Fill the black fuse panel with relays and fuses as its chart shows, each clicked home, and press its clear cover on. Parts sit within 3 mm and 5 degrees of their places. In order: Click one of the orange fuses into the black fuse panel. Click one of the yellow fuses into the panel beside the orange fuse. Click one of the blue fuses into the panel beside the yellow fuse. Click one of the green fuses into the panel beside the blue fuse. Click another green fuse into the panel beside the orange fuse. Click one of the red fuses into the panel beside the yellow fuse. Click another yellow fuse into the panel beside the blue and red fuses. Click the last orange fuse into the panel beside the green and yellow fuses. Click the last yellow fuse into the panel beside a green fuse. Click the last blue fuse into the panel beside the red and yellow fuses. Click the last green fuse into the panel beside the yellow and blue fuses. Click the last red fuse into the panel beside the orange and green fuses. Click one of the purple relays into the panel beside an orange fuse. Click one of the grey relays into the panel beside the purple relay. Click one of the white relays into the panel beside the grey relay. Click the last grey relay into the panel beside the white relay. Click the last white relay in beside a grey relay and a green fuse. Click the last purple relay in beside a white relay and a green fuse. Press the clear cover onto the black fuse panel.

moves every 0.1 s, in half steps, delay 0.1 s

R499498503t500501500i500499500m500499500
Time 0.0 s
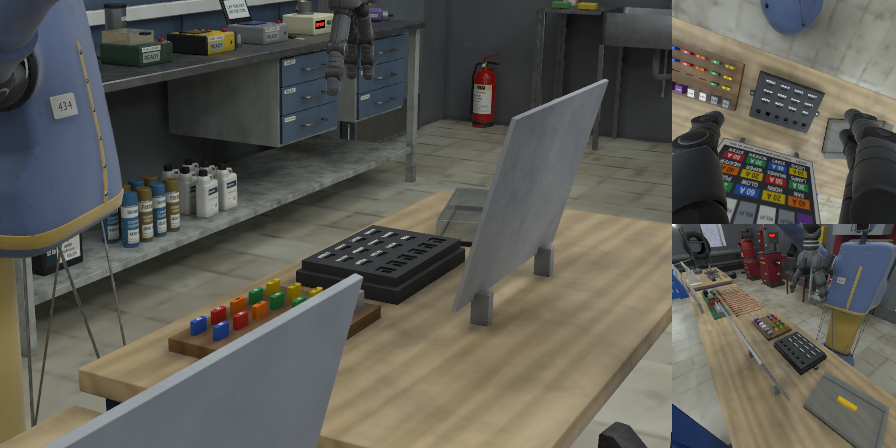C516 R505571723500600499526501597152t500408677i515590678m485590678e432481642

R494502495t500509500i500491500m500491500e492496494
R489510487500498500500t500512500i500488500m500488500e479486492
R484516478500496500500t500511499i500489499m500489499e467480489
R481518474500494500500t500508499i500490499m500490499e464478486
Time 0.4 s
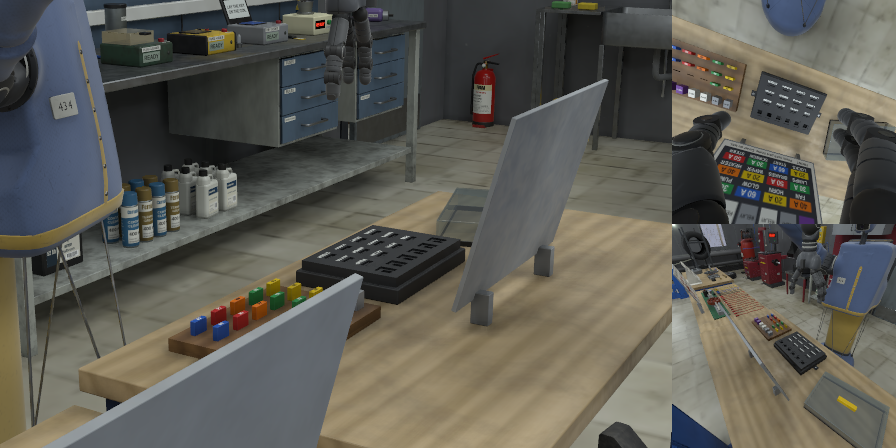C516 R504573720499600499525501597138t500419677i515579679m485579679e429480642

R481518473499490498500t500506500i500489500m500489500e464478486
R483520472499488498500t500506500i500488500m500488500e463478489
R483520472500486500500t500506500i500488500m500488500e469488487
R483518472500484500500t500507500i500488500m500488500e478502478
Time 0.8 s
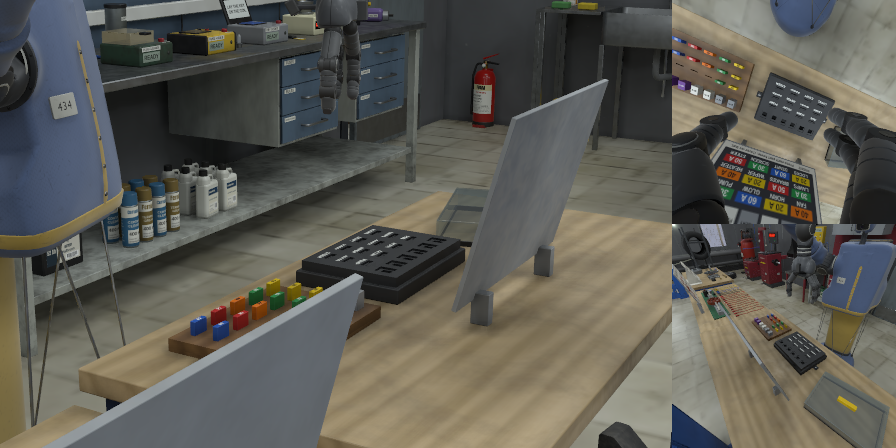C516 R501578714500600499517501599116t500427677i515566678m485566678e421474640

R483520472500482500500t500508500i500488500m500488500e485510471
R483520472500480500500t500509500i500488500m500488500
R483520472500478500500t500509500i500488500m500488500
R481520474500476500500t500509500i500488500m500488500
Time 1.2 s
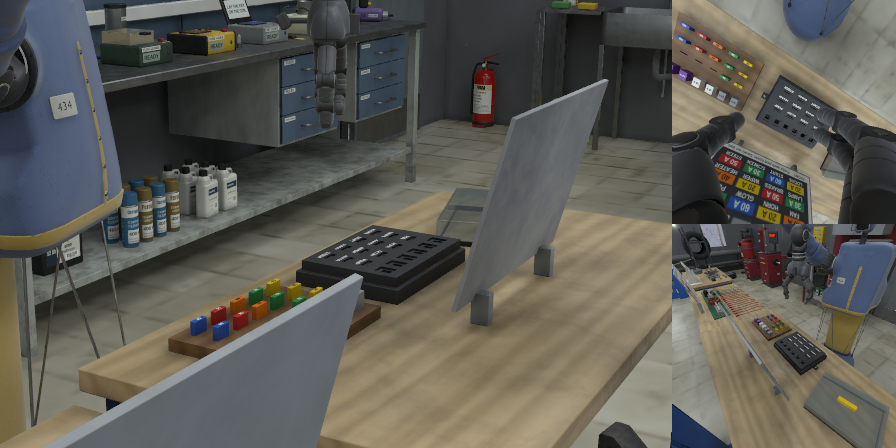C516 R497582707500600499503501600091t500437677i515551678m485551678e417475635

R481518474500474500500t500509500i500488500m500488500
R483518472499474498500t500510500i500488500m500488500
R483520472499474498500t500511500i500488500m500488500e482508476
R483520472500472500500t500512500i500488500m500488500
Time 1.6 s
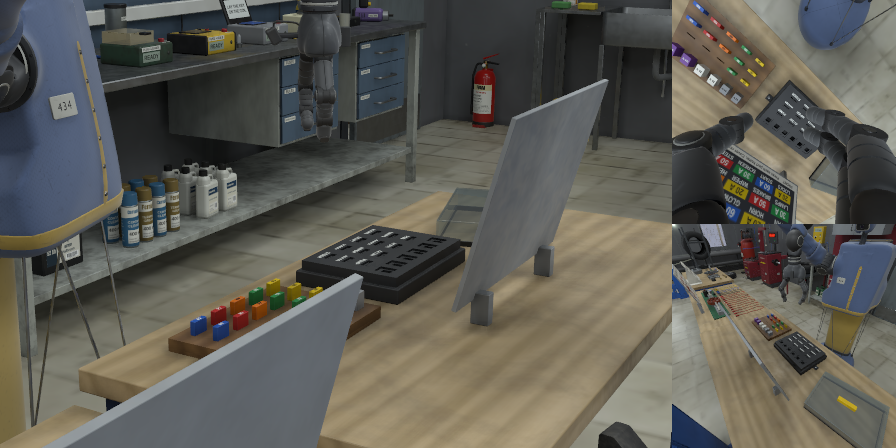C516 R494587700500600500483500599065t500449677i515536678m485536678e413477629

R483518474498470501500t500512500i500488500m500488500
R483520472498472501500t500512500i500488500m500488500
R481520473499472498500t500512500i500490500m500490500e485524467
R481518473499470498500t500513500i500495500m500495500e486530462
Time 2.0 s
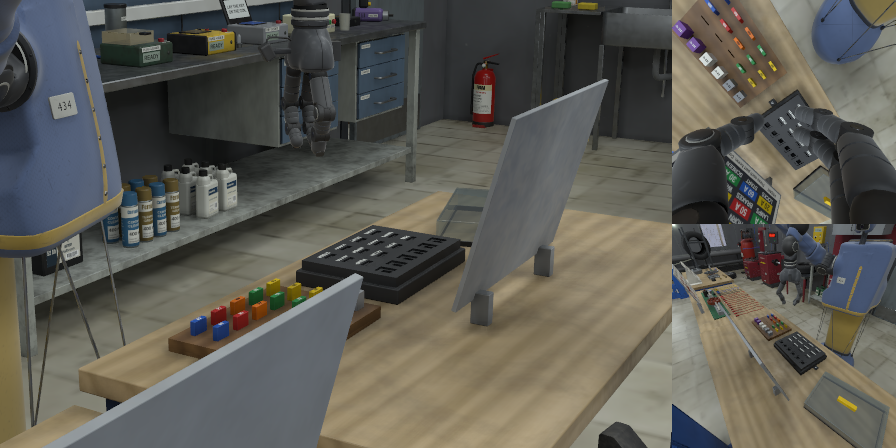C516 R490592693500600499462501592036t500464677i515522678m485522678e409479624

R483520472500470500500t500513500i500496500m500496500e486524469
R483520474500472500500i500499500m500499500
R483520474500474500500t500507497i500493498m500493498
R483520472498474501500t500504500i500499500m500499500
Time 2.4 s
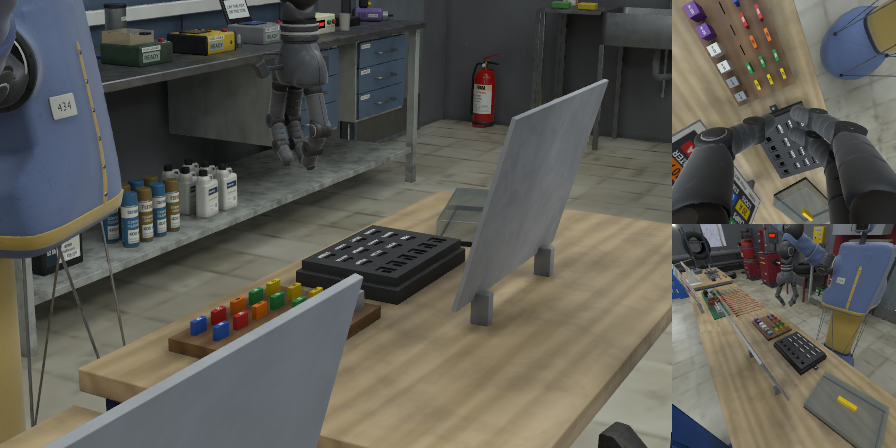C516 R486597687501600500442500582017t500478677i515518678m485518678e405483617

R483520472498474501500t500507498i500495498m500495498
R483518472499474498500t500514495i500490496m500490496
R483520472499476498500t500501500i500500499m500500499
R483520472500478500500t500495502i500506502m500506502e480514477
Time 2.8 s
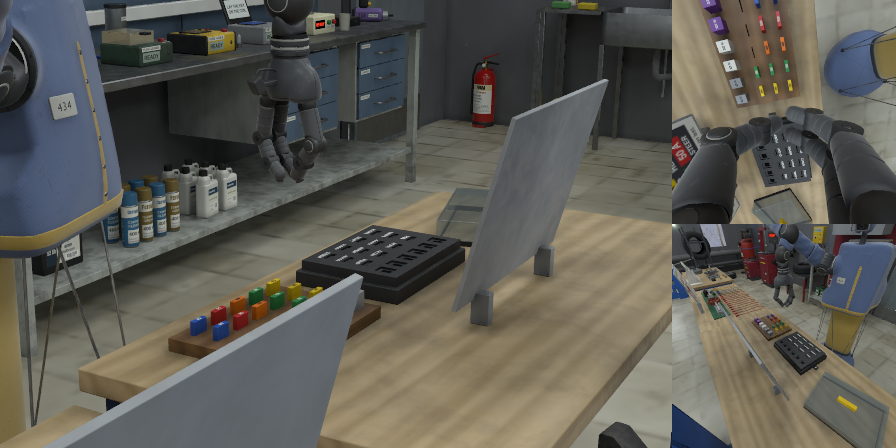C516 R483602680501600500427501569000t500489673i515509675m485509675e401486612

R481520474500480500500t500492504
R481520474498482501500
R483520474498484501500
R485520473500486500500
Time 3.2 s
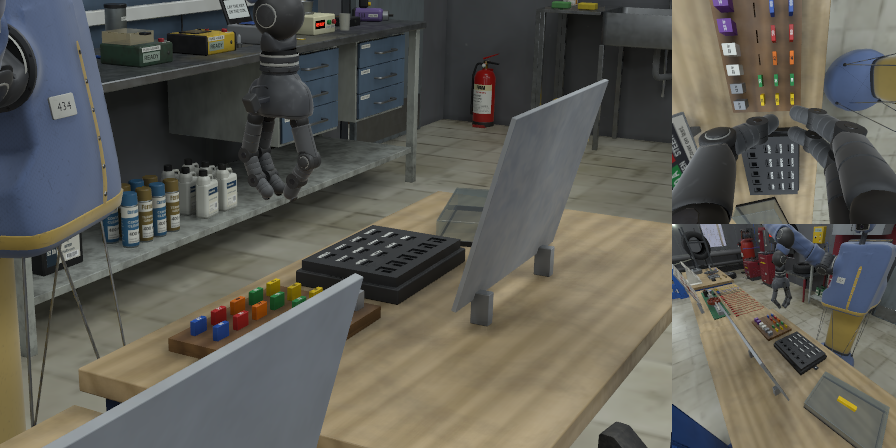C516 R479607673500600500418500557013t500481677i515517678m485517678e397489608

R483522472499488498500
R483522472499490498500
R483522474500494500500e483518480
R484522476
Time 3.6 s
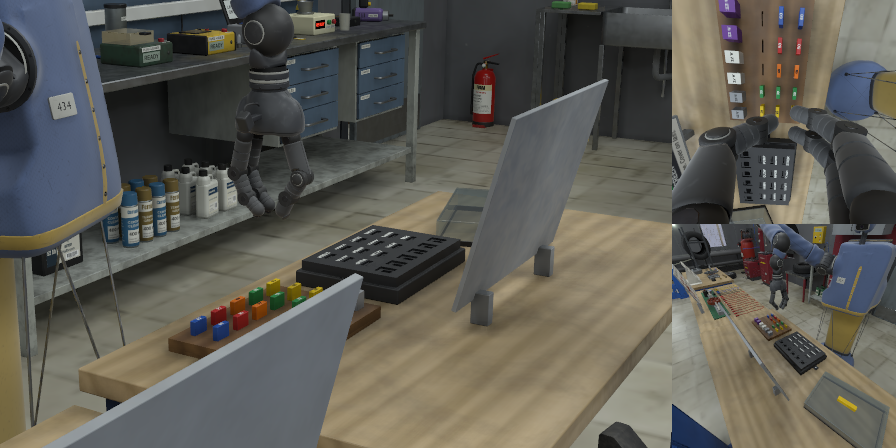C516 R476612667501600500413501550013t500481677i515517678m485517678e393494602

R484522478498498501500
R484524476
R484526476
R484528478
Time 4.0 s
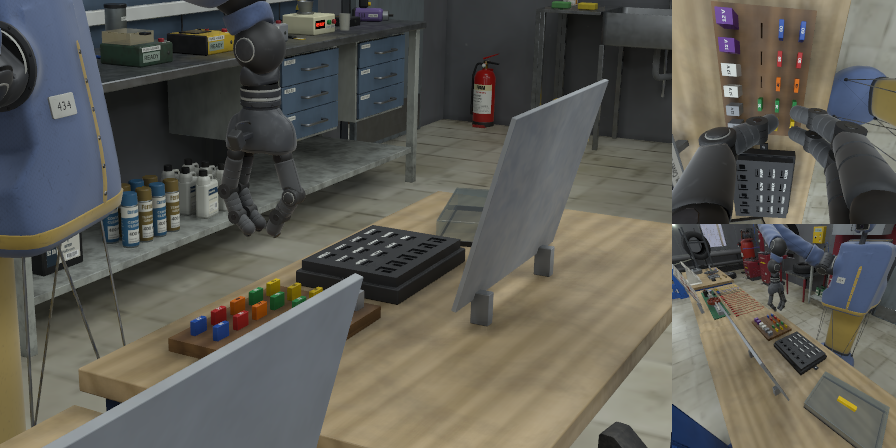C516 R473618661500600500413500549013t500481677i515517678m485517678e390497599

R488526481e488546470
R492522488e495550470
R494516494
R496508499
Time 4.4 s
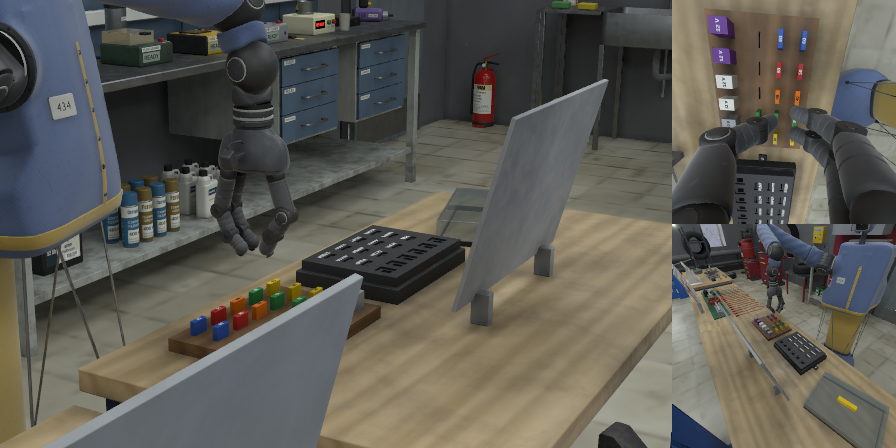C516 R471624657500600500413500549013t500481677i515517678m485517678e388505593

R497502503
hold
hold
hold
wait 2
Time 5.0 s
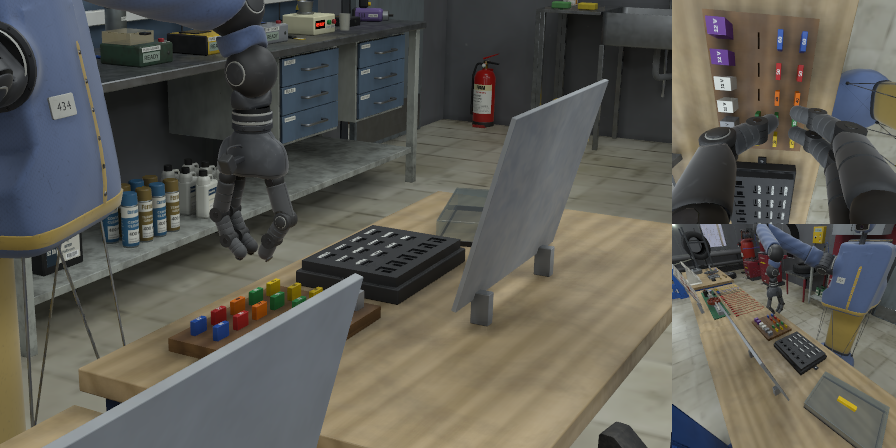C516 R470625656500600500413500549013t500481677i515517678m485517678e388506593

R499496504
hold
R497496505
R497496503
hold
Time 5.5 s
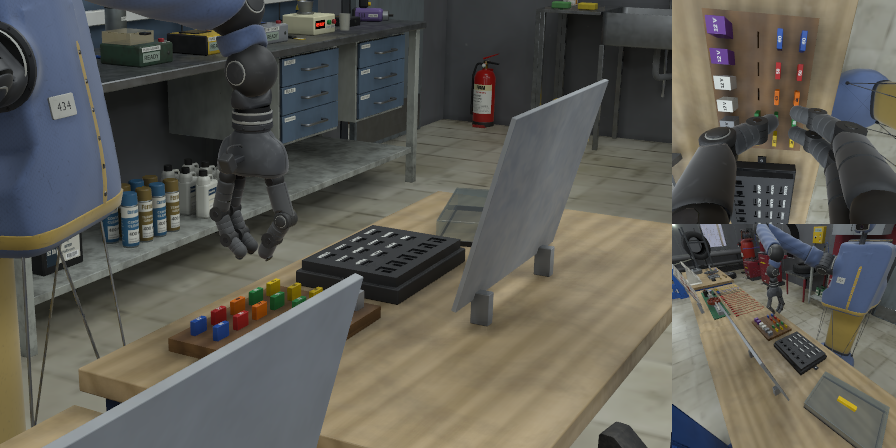C516 R470625657500600500413500549013t500481677i515517678m485517678e388506593

hold
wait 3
R490508503
R480522502
R471544501500502500500
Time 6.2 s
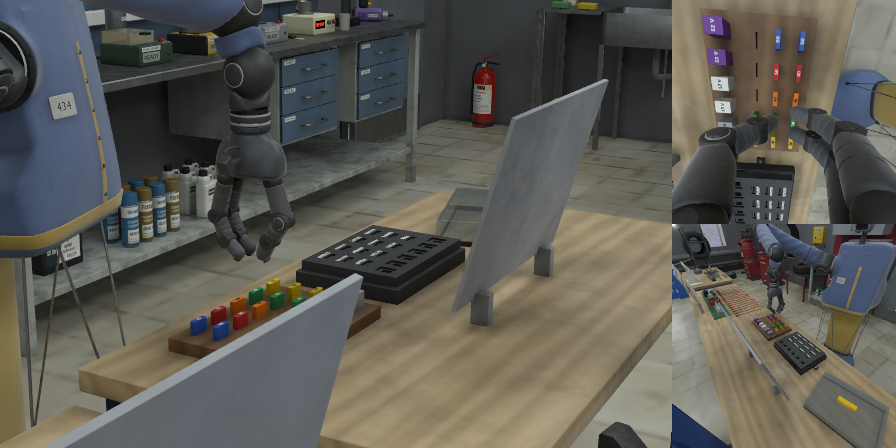C516 R469627657500600500413500549013t500481677i515517678m485517678e388507593

R467560502
R476562503500502500500
R486552502
R494538502e508542485
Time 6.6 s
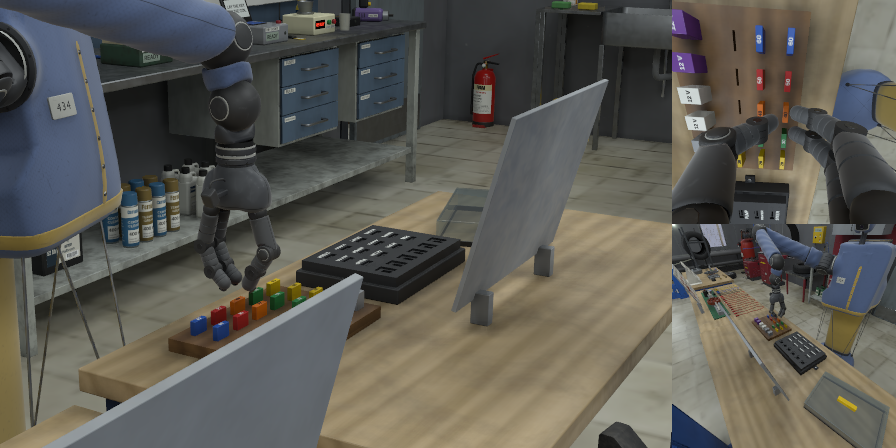C516 R464639657500600500413500550013t500481677i515517678m485517678e388514589

R497524503e506542487
R498514501e501528491
R499506503e501514497
R499502503e499508498
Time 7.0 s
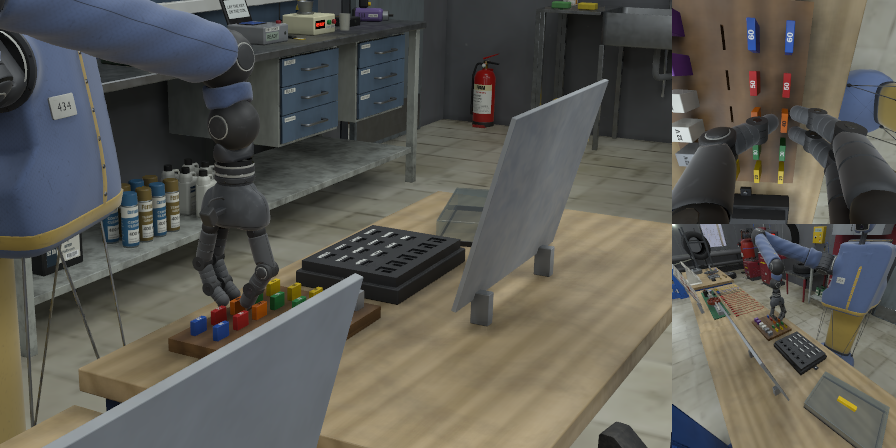C516 R463645656500600500413500550013t500481677i515517678m485517678e390521587

Re497508497
R499500503
hold
hold
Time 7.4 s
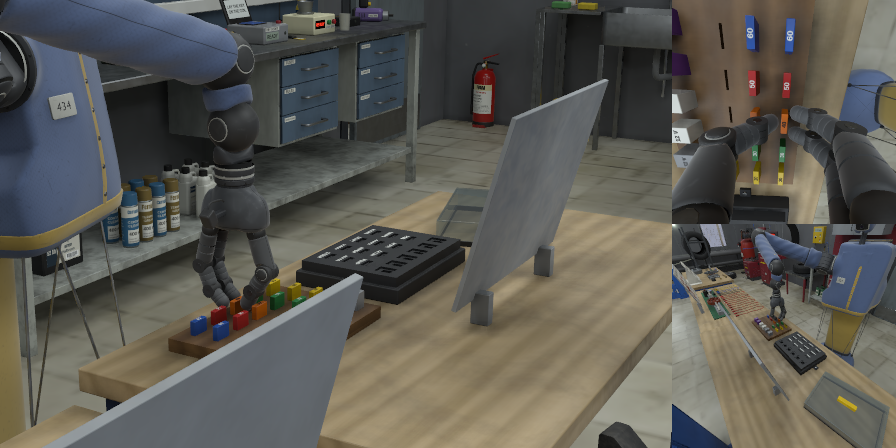C516 R463646657500600500413500550013t500481677i515517678m485517678e390521587

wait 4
Rt500506499i500496500m500496500
hold
Rt500505500i500495500m500495500
Rt500499500i500499500m500499500
Rt500502499i500498499m500498499
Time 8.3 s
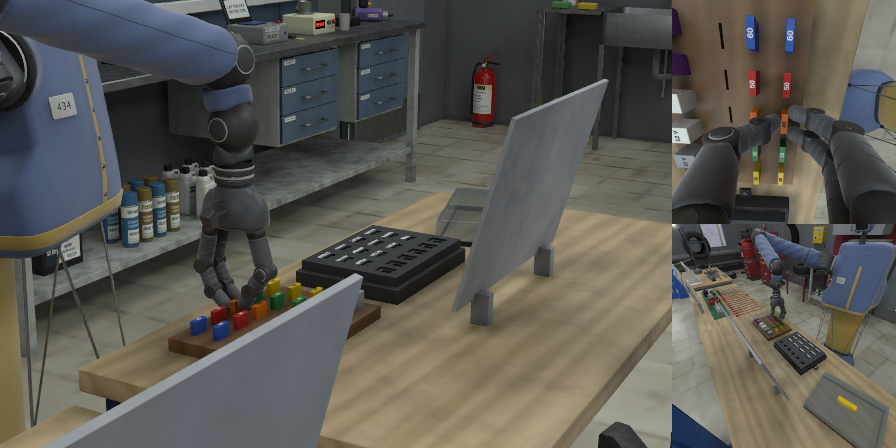C516 R463646657500600500413500550007t500485677i515514678m485514678e390521587

Rt500506497i500496498m500496498
R499488503m500497498
R499474503m500497499
R500450506
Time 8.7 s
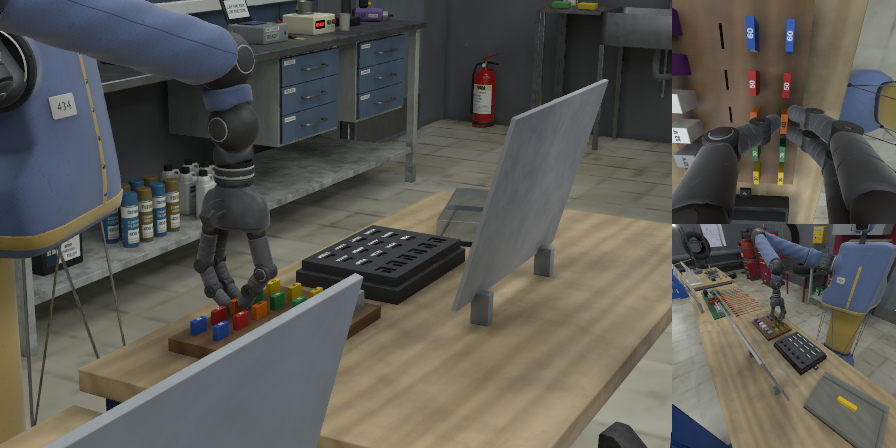C516 R463645657500600500413500550005t500486676i515513678m485514678e390521587

R503424510m500496499
R522422529e512456524
R551444561
R573470584499500503500
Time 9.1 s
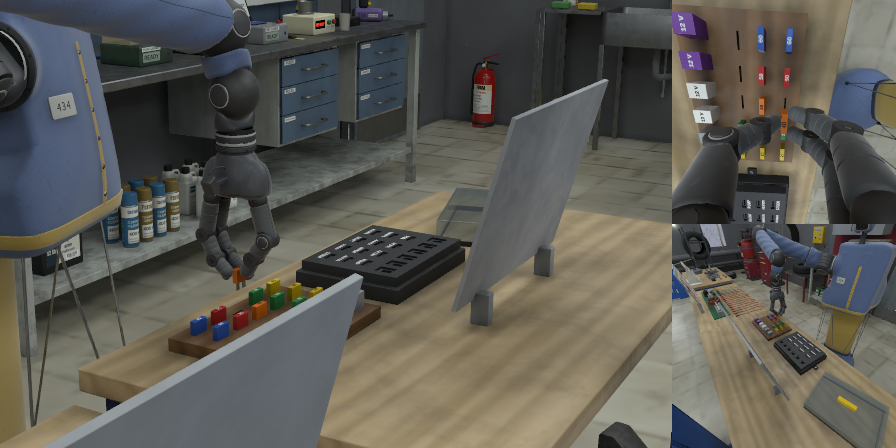C516 R465632659501600500413500550005t500486676i515514678m485514678e389514589

R582488592e607472565
R580496592e600478565
R575496591e597488566
R575496591502500499500e593494567
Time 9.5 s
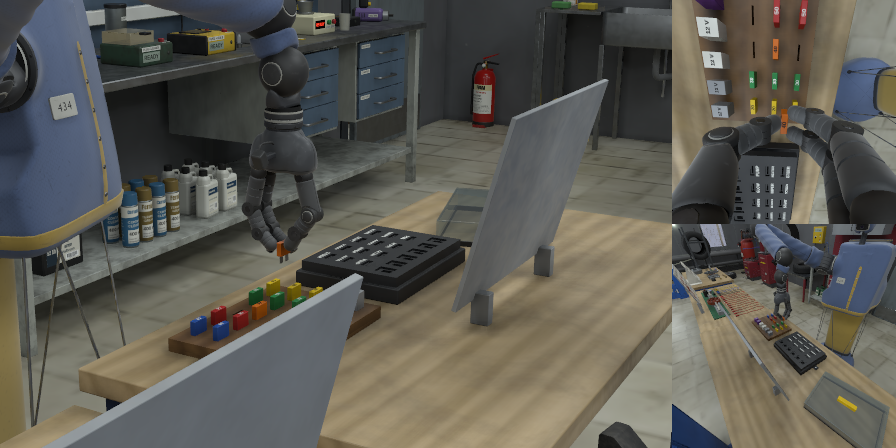C516 R482628678499600499413499550005t500486676i515514678m485514678e412506604

R577498591e590498570
R580498592e584500572
R580498592e581504575
R580496592502500499500e577506576
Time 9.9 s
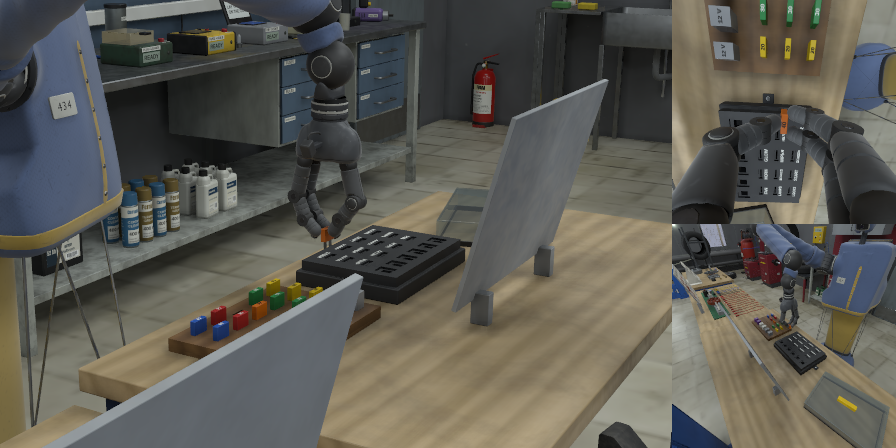C516 R500628698498600500413499550005t500486676i515514678m485514678e433504622

R580496592e574508579
R577498591e570510583
R577496591e565512586
R574498588e560514584
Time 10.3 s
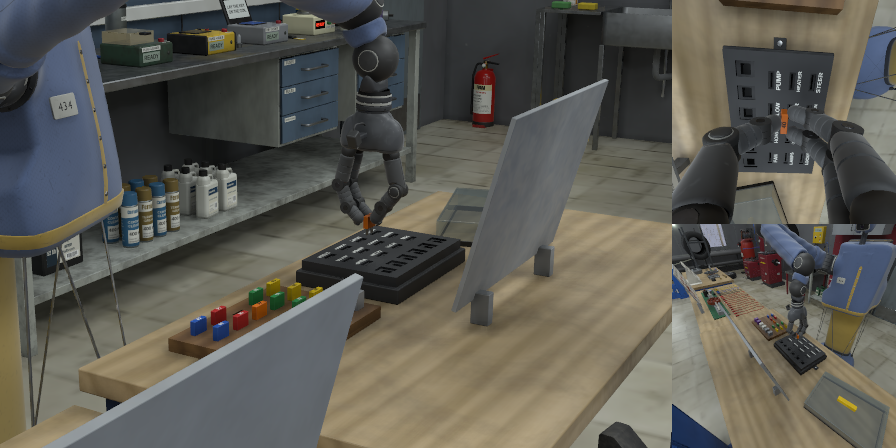C516 R517628718497600500413498550005t500486676i515514678m485514678e449504641

R567504579e552516578
R553508561
R534514540
R517514522
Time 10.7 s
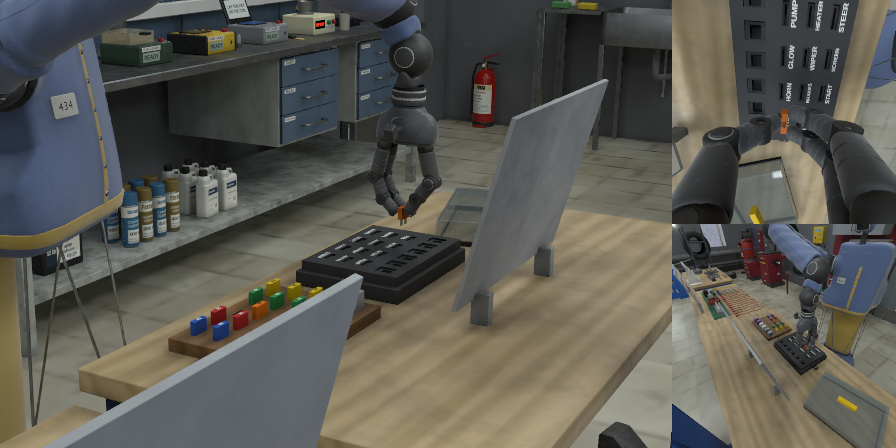C516 R532629734497600500413498550005t500486676i515514678m485514678e461507659

R507512510
R502510508
R501508504
hold
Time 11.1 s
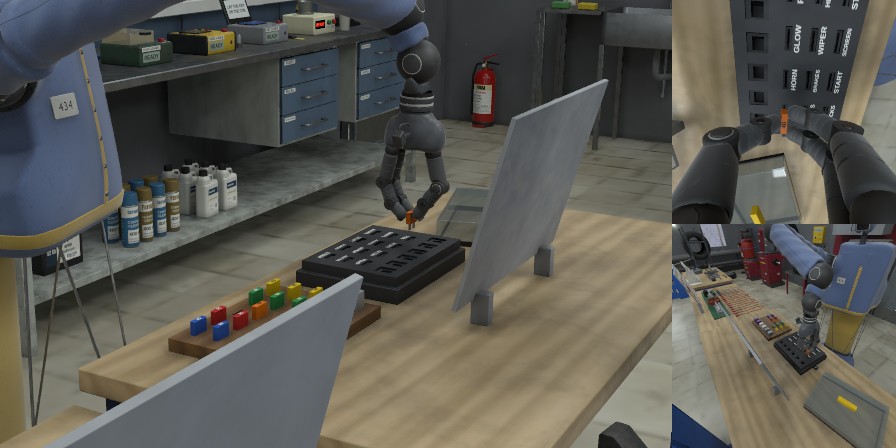C516 R535633737498600501413498550005t500486676i515514678m485514678e464510662

R499500503
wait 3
R499498503
hold
hold
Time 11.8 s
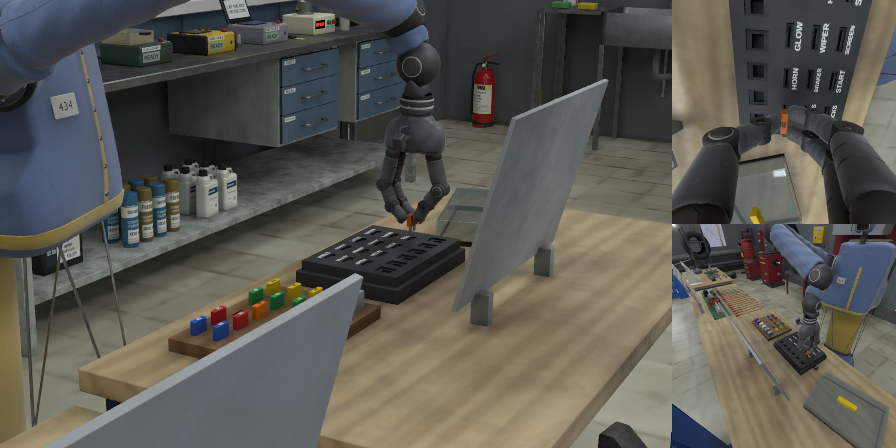C516 R535634737498600501413498550005t500486676i515514678m485514678e464510662

R497506503503498501500
R497514505504498505500
R499516503
R499512503
R499508503
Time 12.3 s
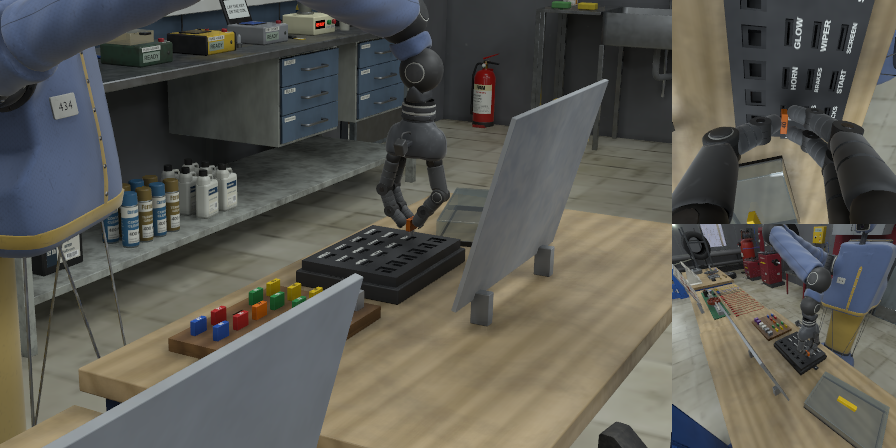C516 R535636738496600502413495549005t500486676i515514678m485514678e465513662

R499504503
R499504503
R499504503
R499504503
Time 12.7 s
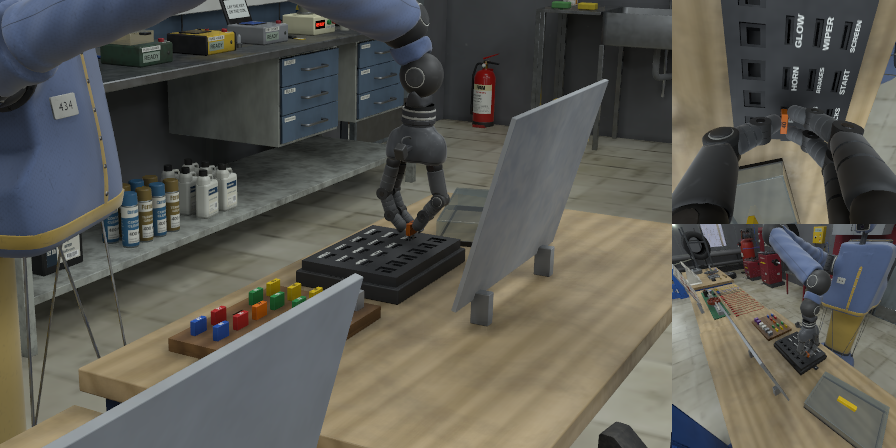C516 R535638738496600502413495549005t500486676i515514678m485514678e466514662

hold
hold
R498500501
hold
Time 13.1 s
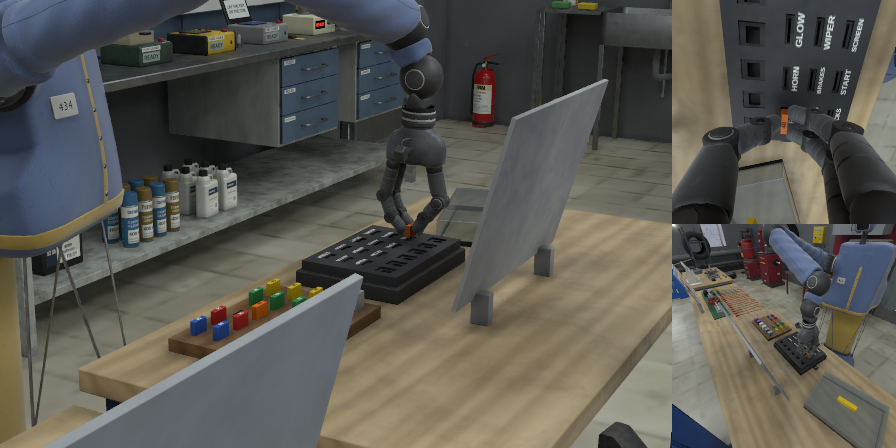C516 R535639738496600502413495549005t500486676i515514678m485514678e466514662

R499500503
hold
hold
R499504503t500507498i500494498m500494498
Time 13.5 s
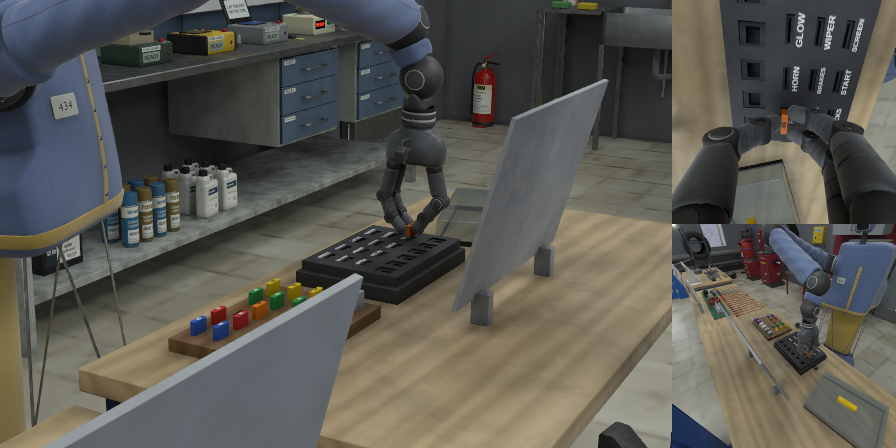C516 R535639738496600502413495549005t500486676i515514678m485514678e466514661

R499508503t500516493i500488495m500487495
R498512501t500525487i500480491m500480491
R498516501t500526486i500478490m500478490
R499516503
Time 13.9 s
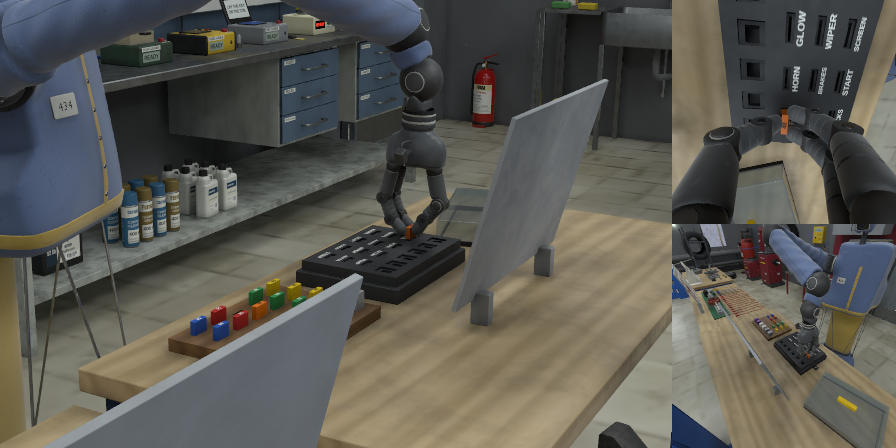C516 R535640738496600502413496549003t500488675i515513677m485513677e466515661

R499516503
hold
hold
R496502501
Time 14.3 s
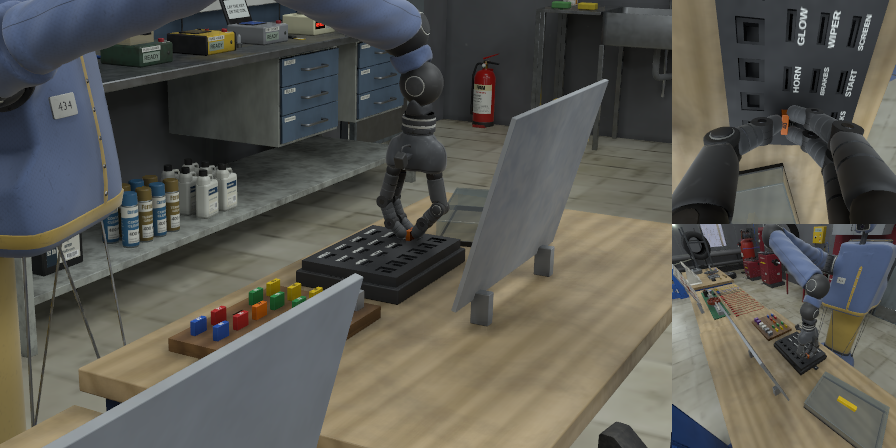C516 R535641738496600502413495549002t500488675i515513677m485513677e467516661

R496496501
hold
R499496503
hold
hold
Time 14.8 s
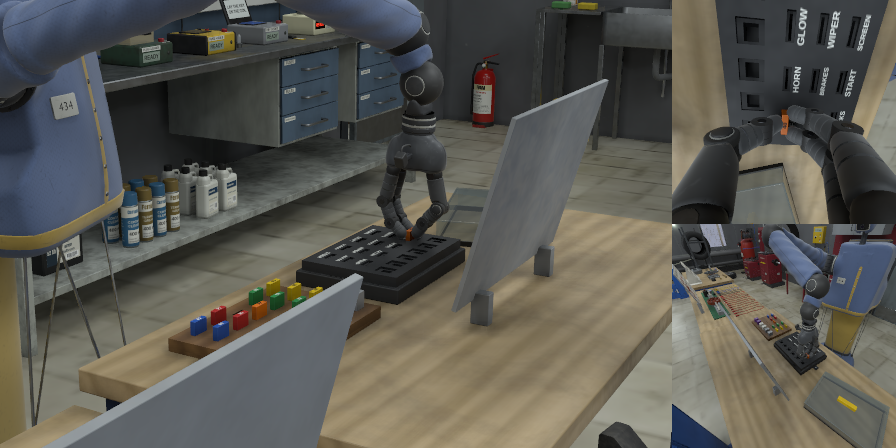C516 R535641738496600502413495549003t500488675i515513677m485513677e466516661

Rt500513494i500489496m500489496
Rt500501500i500499500m500499500
Rt500499500i500501500m500501500
R497498503t500498500i500502500m500502500
Rt500499499
hold
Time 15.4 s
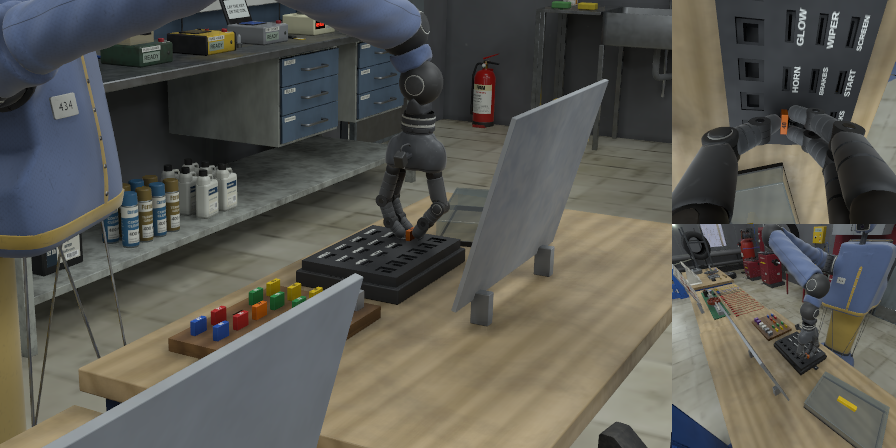C516 R535641738496600502413495549008t500485676i515515678m485515678e466516661

Rt500501499
R497496503
R496486501
R496472501e495484504
R481464485e483476486
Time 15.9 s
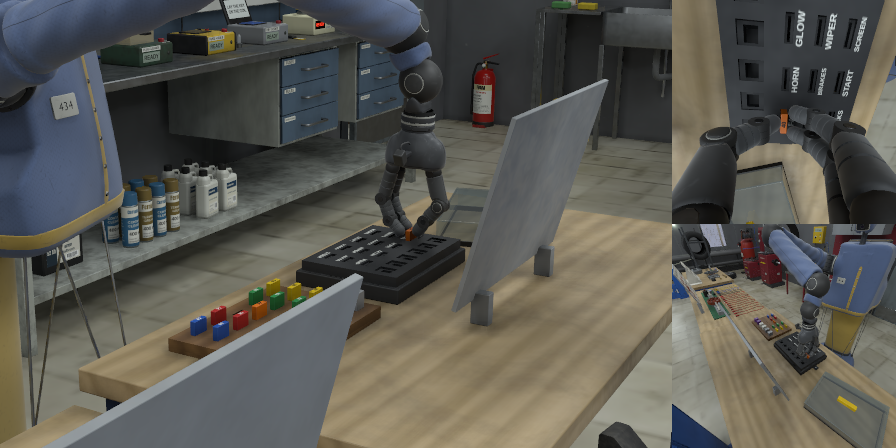C516 R535640738496600502413495549008t500485675i515515678m485515678e466515661

R453468458e468478451
R431480434t500498501i500501500m500501500e454486420
R418490419t500497501e444490409
R412498415498500501500i500501500m500501500
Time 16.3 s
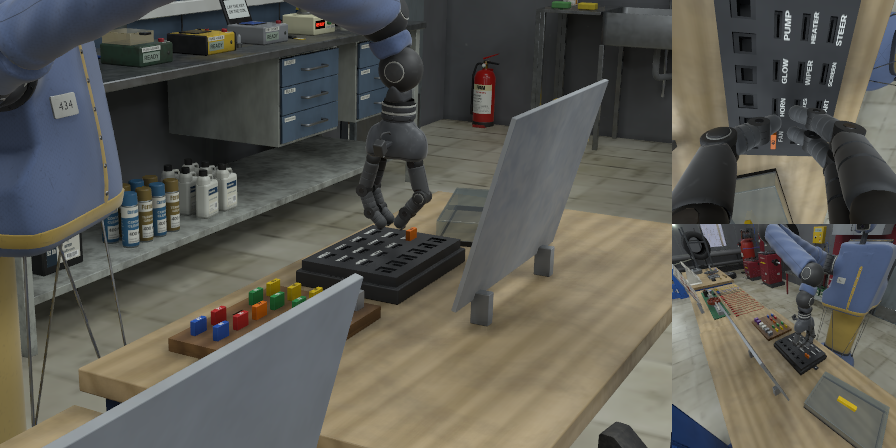C516 R524634727497600502413496549009t500484675i515516678m485516678e459510651

R413498417t500498501m500501500
R413496418497500499500
R412498415e427496416
R412498415496502499500e423494422
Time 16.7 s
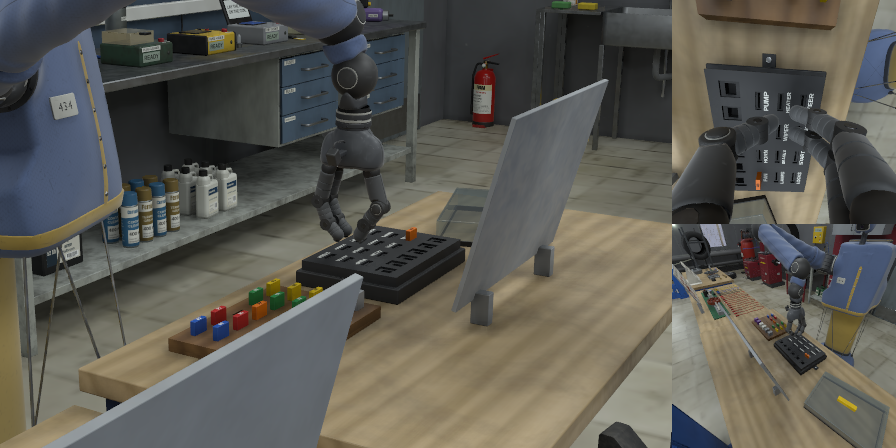C516 R505634708499600501413498549012t500482676i515516678m485517678e444508630

R412498415e418500421
R412500415e414508420
R413500417498500501500e410512422
R424514427e424522434
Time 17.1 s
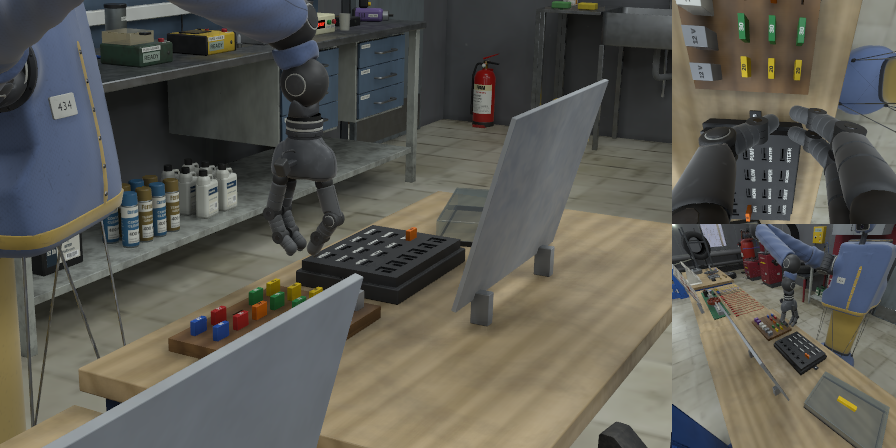C516 R486635689500600500413500550012t500482676i515516678m485517678e425508612

R446534450e454530454
R470544472
R489536491
R498524501
